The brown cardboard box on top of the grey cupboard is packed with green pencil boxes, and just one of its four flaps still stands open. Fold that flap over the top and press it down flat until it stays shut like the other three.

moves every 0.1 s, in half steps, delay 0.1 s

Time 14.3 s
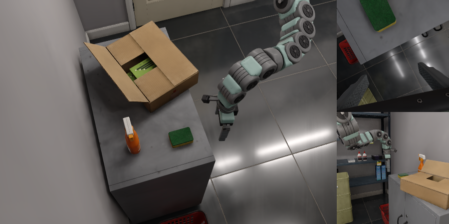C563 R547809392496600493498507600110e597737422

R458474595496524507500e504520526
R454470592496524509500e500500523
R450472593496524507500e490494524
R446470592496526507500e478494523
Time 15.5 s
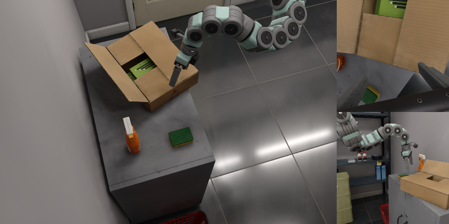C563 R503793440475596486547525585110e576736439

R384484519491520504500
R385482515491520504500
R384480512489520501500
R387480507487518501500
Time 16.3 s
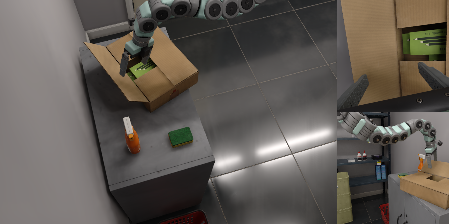C563 R457787445472595484569531565110e533726467

R413476501488514499500e412446548
R437480503490512500500e439458528
R474488498
R496498493496500501500
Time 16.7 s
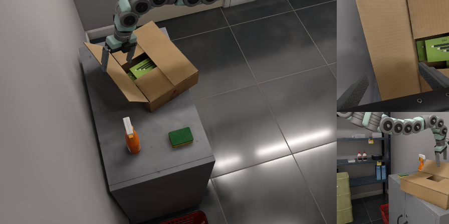C563 R442783447473594481576534556110e516715478

R499500496
hold
R499508498
R495536497
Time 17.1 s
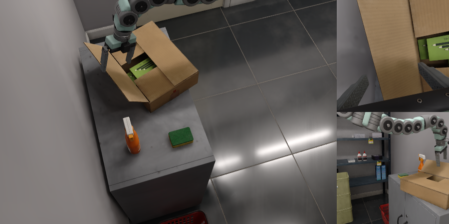C563 R442783446472594479575535556110e515715478

R491560494500502500500
R490570491
R493558494
R507524506503500497500
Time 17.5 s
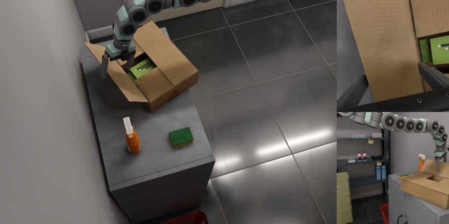C563 R441795444473594479576534555110e512715478

R525496516506500493500e507502506
R541470527509500490500
R554458538512500486500
R566454547513500483500
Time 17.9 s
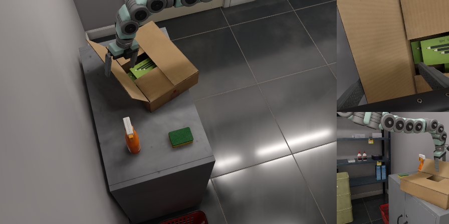C563 R446792449478596484577528557110e514715479

R577462554514500479500e524486510
R583474562514502477500e521462532
R585488563516500477500e521458538
R584506560516500477500
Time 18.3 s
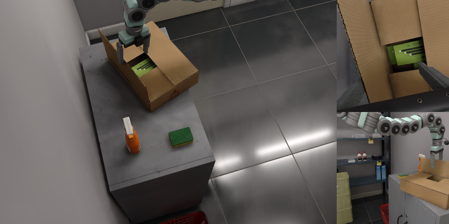C563 R462785460490599493580512558110e521714481

R576524552514500479500
R565540547511500480500
R556552541510498484500
R544560532507498489500
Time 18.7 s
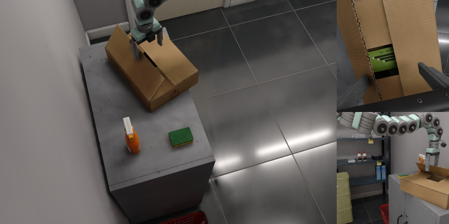C563 R476791471503600502581497559110e526713486

R532564522506500493500
R521560514e509538498
R511550507e508532500
R503538503
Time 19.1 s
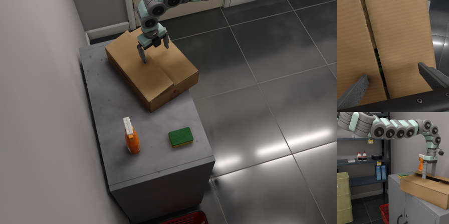C563 R482804475507600505580491559110e528720487

R499526504
hold
hold
hold
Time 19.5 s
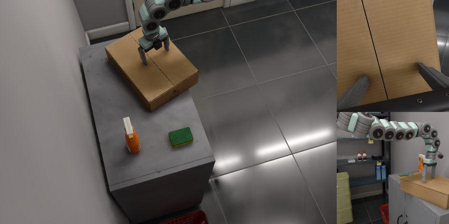C563 R482807475506600505580492559109e529723488

R497468497
R490426491
R481398485
R479396484500500498500
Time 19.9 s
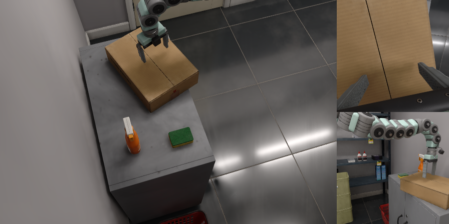C563 R480798474506600505581493559110e529719487

R480400483e469440490
R480408483e467432502
R488442491e474450506
R497478495e485478502
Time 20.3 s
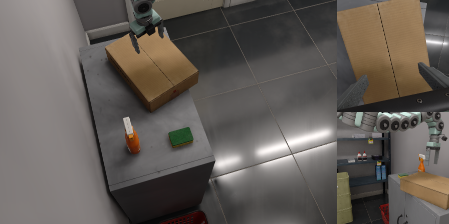C563 R476778471506600505581492559110e524707485

hold
hold
hold
hold
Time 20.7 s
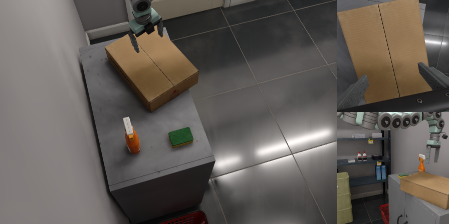C563 R476777471507600505580491559110e522704486

hold
hold
hold
hold
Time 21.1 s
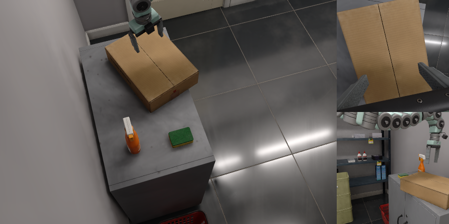C563 R476777471507600505580491559110e522704486

hold
hold
hold
hold
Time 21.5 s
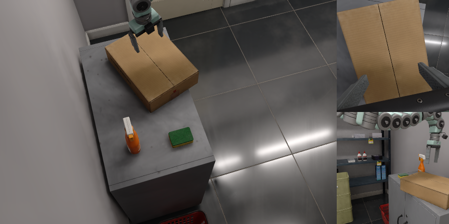C563 R476777471507600505580491559110e522704486

done
